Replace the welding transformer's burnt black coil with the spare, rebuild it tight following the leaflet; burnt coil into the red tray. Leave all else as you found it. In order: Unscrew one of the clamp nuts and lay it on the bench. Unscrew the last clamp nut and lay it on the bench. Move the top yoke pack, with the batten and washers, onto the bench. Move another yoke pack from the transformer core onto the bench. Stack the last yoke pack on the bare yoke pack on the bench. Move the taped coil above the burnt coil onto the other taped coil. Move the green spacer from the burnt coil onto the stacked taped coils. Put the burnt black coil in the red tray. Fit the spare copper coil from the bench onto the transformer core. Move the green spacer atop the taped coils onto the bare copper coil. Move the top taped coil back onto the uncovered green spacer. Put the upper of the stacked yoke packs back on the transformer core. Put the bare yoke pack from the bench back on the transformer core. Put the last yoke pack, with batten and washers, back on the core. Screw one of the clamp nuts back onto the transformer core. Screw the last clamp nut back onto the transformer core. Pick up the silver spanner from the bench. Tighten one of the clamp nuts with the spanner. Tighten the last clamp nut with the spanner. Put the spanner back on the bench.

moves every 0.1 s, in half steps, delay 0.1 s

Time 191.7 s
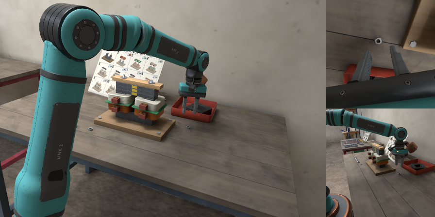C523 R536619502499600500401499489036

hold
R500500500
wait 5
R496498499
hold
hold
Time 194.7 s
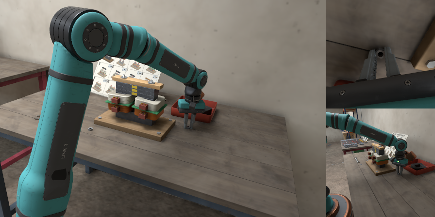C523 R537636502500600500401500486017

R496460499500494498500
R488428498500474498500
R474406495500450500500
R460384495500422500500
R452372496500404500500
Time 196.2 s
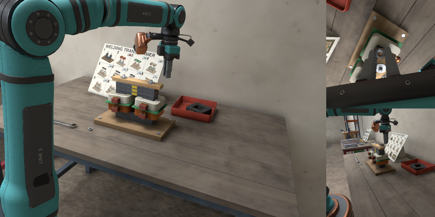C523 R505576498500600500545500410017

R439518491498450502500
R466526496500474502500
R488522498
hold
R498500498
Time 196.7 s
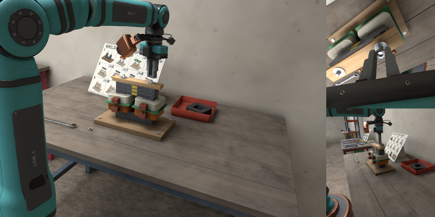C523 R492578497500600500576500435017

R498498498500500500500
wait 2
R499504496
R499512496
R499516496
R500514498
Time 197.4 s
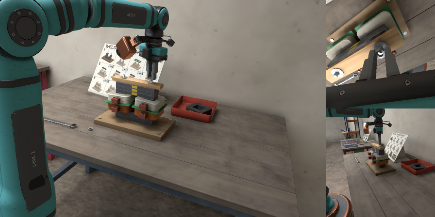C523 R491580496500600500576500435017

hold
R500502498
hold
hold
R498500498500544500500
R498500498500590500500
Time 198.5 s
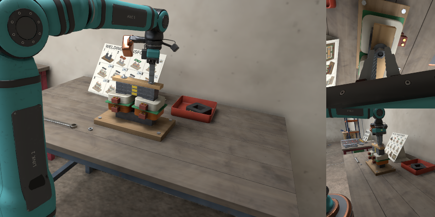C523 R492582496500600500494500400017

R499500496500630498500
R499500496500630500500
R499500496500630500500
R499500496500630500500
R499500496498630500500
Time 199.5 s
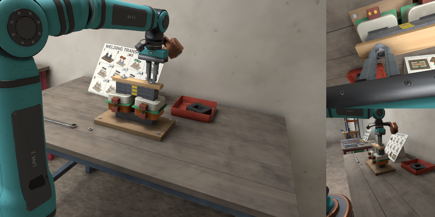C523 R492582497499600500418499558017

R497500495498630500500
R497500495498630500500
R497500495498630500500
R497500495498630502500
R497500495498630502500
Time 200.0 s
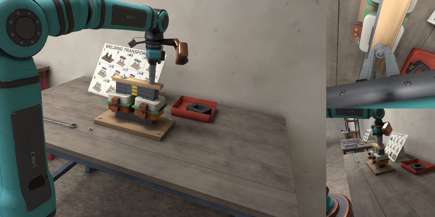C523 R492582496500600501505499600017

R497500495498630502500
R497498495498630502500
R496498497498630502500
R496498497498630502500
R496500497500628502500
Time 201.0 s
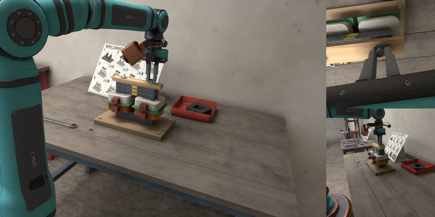C523 R492582496500600500595500469017

hold
hold
R498498498500500500510
R498498498500500500507
hold
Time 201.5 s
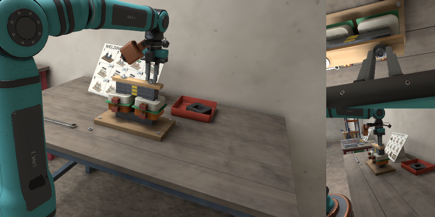C523 R492582496500600500594500466027

hold
R498498498500492500500
R498498498500454500500
R498498498500410500500
R500498498500378500500
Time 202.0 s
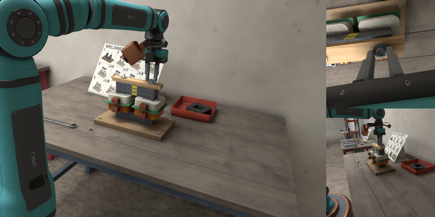C523 R492582496499600500599500489024

R500498500500368500500
R498498500502366500500
R498498498502366500500
R498498498502368500500
R500498498500368498500
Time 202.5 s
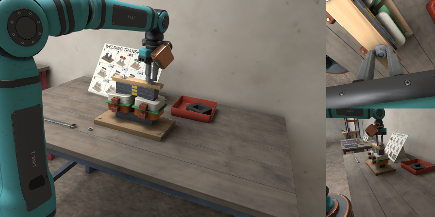C523 R492582496499600500568501573024

R498498500500368498500
R498498498500366498500
R498498498500366500500
R500498498500368500500
R500498498502368500500
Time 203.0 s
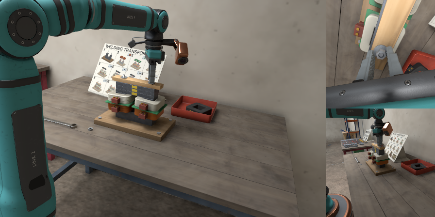C523 R492582496500600499461501592024

R498496498502368500500
R498496498502366500500
R498498498500368500500
R500498498500368502500
R500498498500368502500
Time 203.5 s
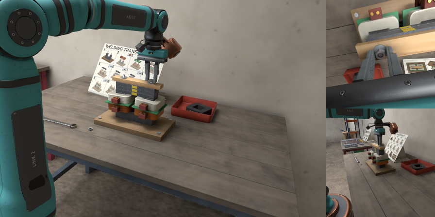C523 R492582496500600499403501524024

R500498498502366502500
R498498498502366500500
R498498498502368500500
R498498498500368500500
R500498500500368502500
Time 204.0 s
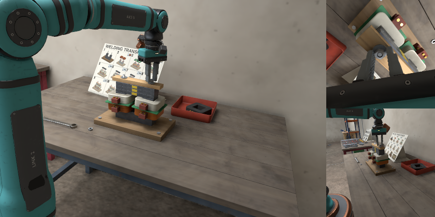C523 R492582496501600500430500429024

R500498500500366502500
R498498498500370502500
R498498498500404500500
R498498498500450500489
hold
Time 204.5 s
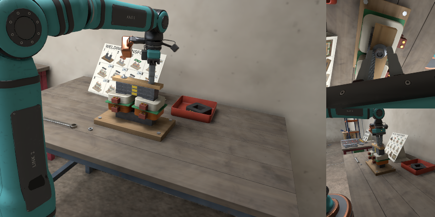C523 R492582496500600500517500401021

hold
hold
R499498496498504500500
R499498496498538500500
R499498496500582500500
R499498496500620500500
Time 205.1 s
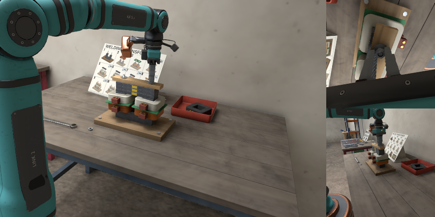C523 R492582496500600500506500400017

R499498496500632500500
R499498496500634500500
R499498496500634500500
R499498496498636500500
R499498496498636500500
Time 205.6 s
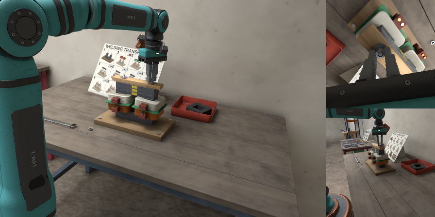C523 R492582497500600500413500450017

R499498494498636500500
R499498494498634498500
R499498494498634498500
R497498493498634498500
R497498495498636500500
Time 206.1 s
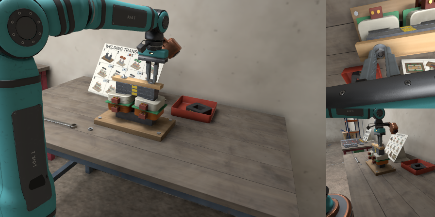C523 R492582497500600500413500550017

R497498495498636500500
R497498495498634502500
R497498495498634500500
R497498495498634500500
R497498495498636500500
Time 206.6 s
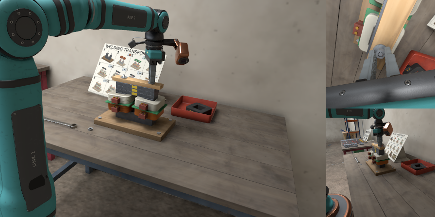C523 R492582496500600500489500599017

R497498495498636502500
R497498495498636502500
R497498495500634502500
R496498497500634502500
R496498497500634502500
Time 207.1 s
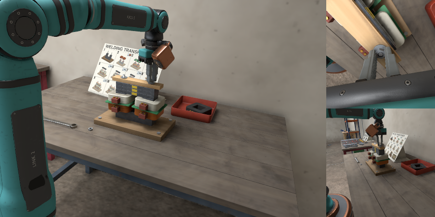C523 R492582496500600501586499552017

R496498497498634502500
R496498497500634502500
R498498498500606502500
R498498498500562502500
hold
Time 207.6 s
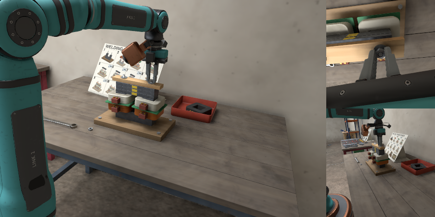C523 R492582496500600500595500470017

hold
hold
R498498498500502500510
R498498498500502500507
hold
R498498498500492500500
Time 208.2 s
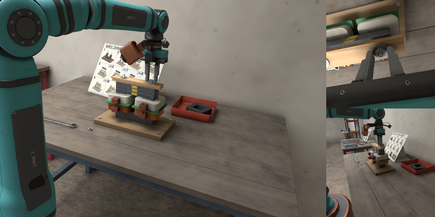C523 R492582496500600500594500465024

R498498498500454500500
R498498498500408500500
R498498498500376500500
R500498498500368500500
R500498498500368500500
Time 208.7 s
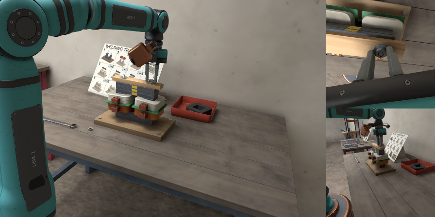C523 R492582496500600500600500509024

R500498498500368500500
R498498500500366500500
R498498500502366500500
R498498498502366500500
R498496498502368500500
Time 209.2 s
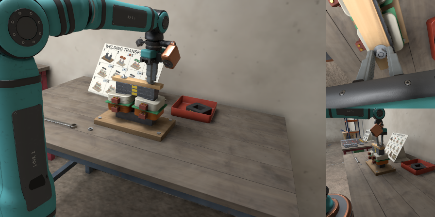C523 R492583496499600499533501595024

R498496498500368500500
R498498498500368500500
R500498498502368500500
R498498498502368500500
R498496498502366500500
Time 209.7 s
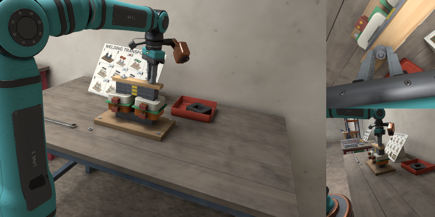C523 R492582496499600499435500576024

R498498498502366500500
R500498498502366500500
R500498498502368500500
R500498498500368500500
R498498498500368500500
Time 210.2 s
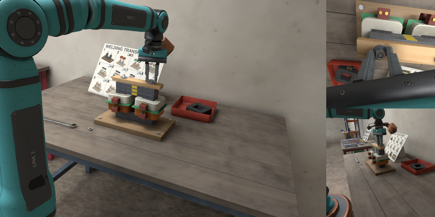C523 R492582496500600500402500483024

R498498500500368502500
R498498500500368502500
R500498498500368502500
R500498498500366500500
R500498498500370500500
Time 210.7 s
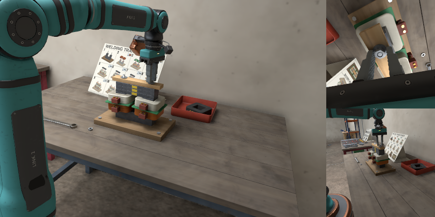C523 R492582496500600500455500411024

R498498498500404500500
R498498498500450502489
hold
hold
hold
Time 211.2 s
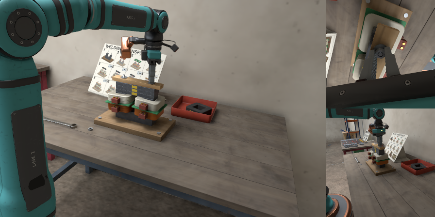C523 R492582496500600500518500402017

R499498496500504500500
R499498496498538500500
R499498496498582500500
R499498496498620500500
R499498496500632500500
R499498496500636498500
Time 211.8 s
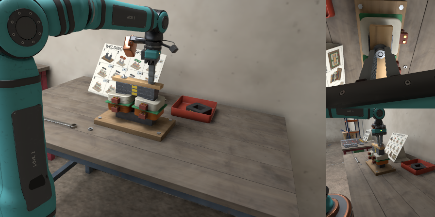C523 R492582496500600500478500402017

R499498496500634498500
R499498496500636498500
R499498496500634500500
R499498494498636500500
R499498494498634500500
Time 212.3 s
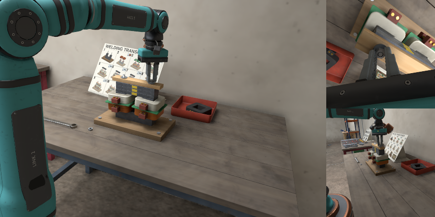C523 R492583497500600500402500479017

R499498494498636500500
R497498493498636500500
R497498495498636500500
R497498495498634500500
R497498495498634500500
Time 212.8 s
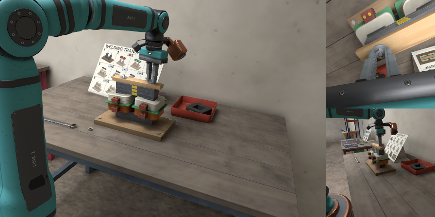C523 R492583497500600500433499574017

R497498495498634500500
R497498495498636500500
R497498495498636502500
R497498495498636502500
R497498495498634502500
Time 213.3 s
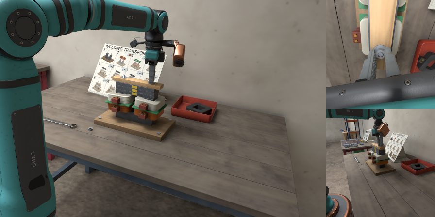C523 R492583496500600501520499598017

R497498495498634502500
R496498497498634502500
R496498497498636502500
R496498497500636502500
R496498497500634502500
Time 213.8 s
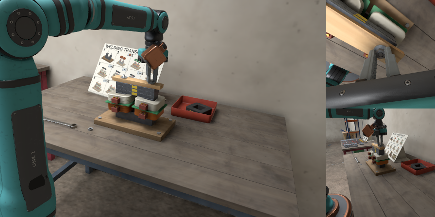C523 R492583496500600500597500523017

R498498498500606500500
R498498498500562502500
hold
hold
R498498498500500500500
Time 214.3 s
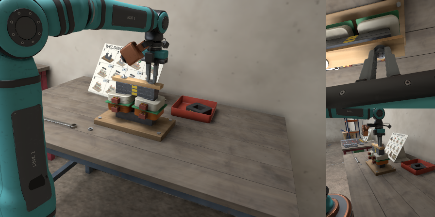C523 R492583496500600500594500466017

R498498498500500500510
R498498498500500500507
hold
hold
hold
R498498498500472500500
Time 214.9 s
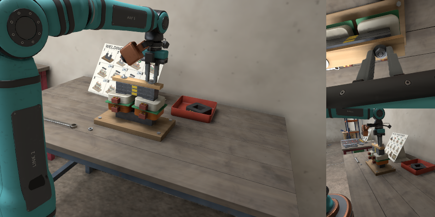C523 R492583496500600500594500466024

R498498498500426500500
R498498498500386500500
R498496498500370500500
R500496498500368500500
R500498498500368500500
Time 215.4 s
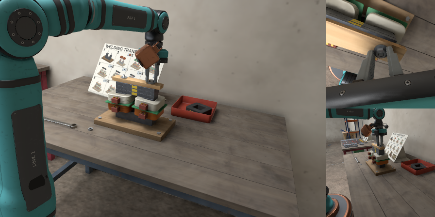C523 R492583496499600499591501541024

R500498500502366500500
R498498500502366500500
R498498498502366500500
R498498498500368498500
R498498498500368498500
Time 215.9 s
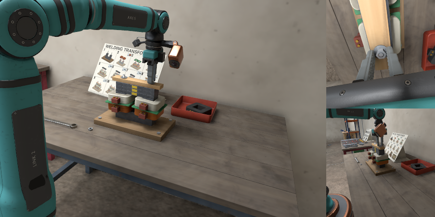C523 R492583496499600499520501598024

R498498498502368500500
R498498498502368500500
R500498498502368500500
R498496498502366500500
R498498498500366500500
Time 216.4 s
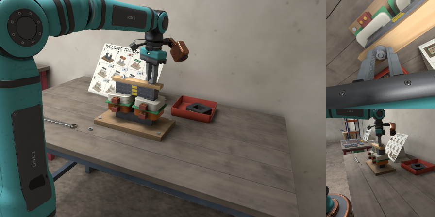C523 R492583496500600499426500568024

R498498498500366500500
R500498498502368500500
R500498498502368502500
R500498498502368502500
R498498500500368500500
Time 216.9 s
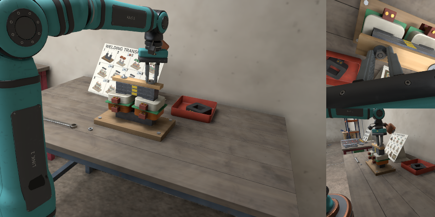C523 R492583496500600500404500471024

R498498500500368500500
R498496498500366500500
R500498498500366502500
R500498498500368502500
R500498498500388502500
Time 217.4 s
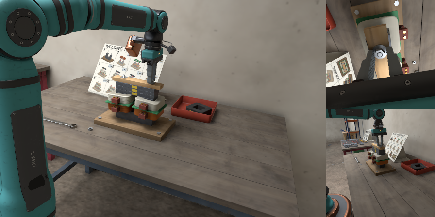C523 R492583496500600500487500401024

R498498498500432500500
R498498498500472500489
hold
hold
hold
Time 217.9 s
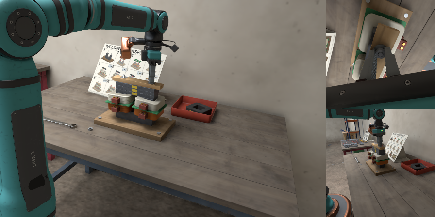C523 R492583496500600500518500402017

R499498496500522500500
R499498496498566500500
R499498496498608500500
R499498496498630500500
R499498496500634500500
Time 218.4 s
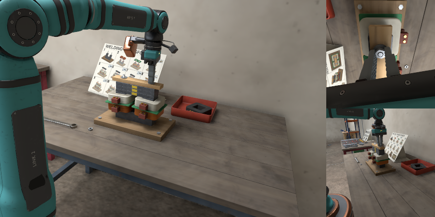C523 R492583497500600499476499403017

R499498496500634500500
R499498496500634498500
R499498496500636498500
R499498494498636498500
R499498494498636500500
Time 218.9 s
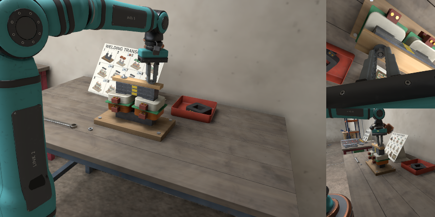C523 R492583497500600500402500482017

R499498494498634500500
R499498494498634500500
R497498495498634500500
R497498495498636500500
R497498495498636500500
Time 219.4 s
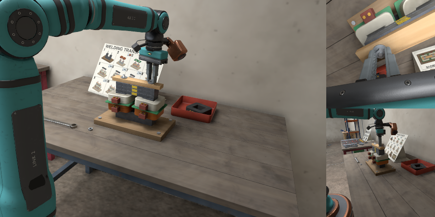C523 R492583497500600500427500568017

R497498495498636500500
R497498495498634500500
R497498495498634500500
R497498495498634502500
R497498495498634502500
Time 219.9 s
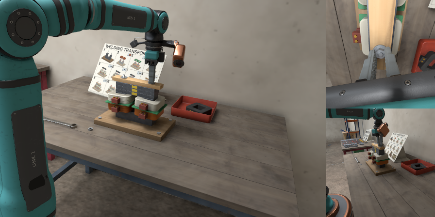C523 R492583496500600500532500595017

R496498497498636502500
R496498497498636502500
R496498497500636502500
R496498497500634500500
R496498497500634500500
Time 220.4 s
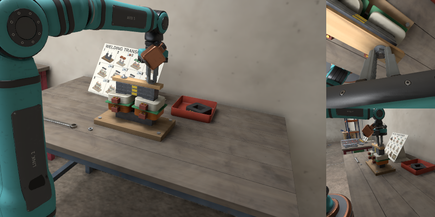C523 R492583496500600500595500530017

R498498498500620502500
R498498498500580502500
hold
hold
hold
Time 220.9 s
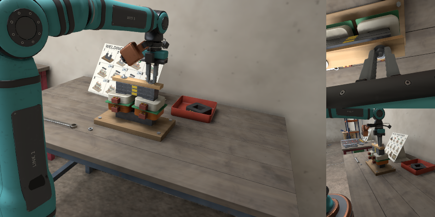C523 R492583496500600500594500466017

R498498498500502500510
R498498498500502500507
hold
R498498498500492500500
R498498498500452500500
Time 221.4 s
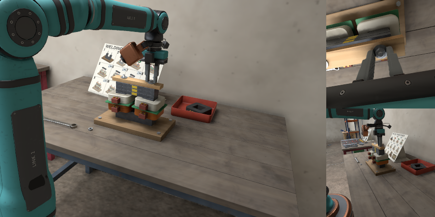C523 R492583496500600500594500465024

R498498498500408500500
R498498498500378500500
R500498500500368500500
R500498500500368500500
R500496500500366500500
